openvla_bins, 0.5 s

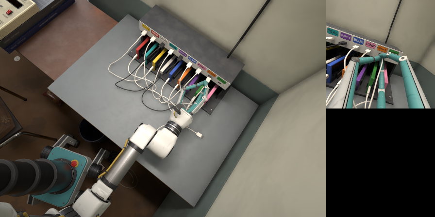R 160 -95 777, 57 -77 29, 79 61 7, 0, tips 0 -2 198, 6 -4 198, -1 5 199. Base. Camera 841, 8 -31 -95

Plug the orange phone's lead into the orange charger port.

127 130 127 128 128 128 11 128 124 130 132 130 130 123 130 130 128 128 128
